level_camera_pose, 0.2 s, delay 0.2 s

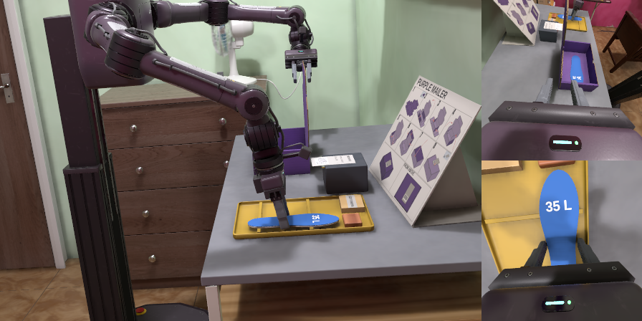R 53 541 1313, 18 98 -1, -7 1 -100, 62. L 178 343 2041, -7 59 -81, -100 -3 7, 36. Base. Camera 567, -3 29 96, 100 9 0
R513635578518598499493501400062 L544586760493559419400497507036 B500500500

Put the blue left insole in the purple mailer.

R513632578518598499493501400045 L545586760
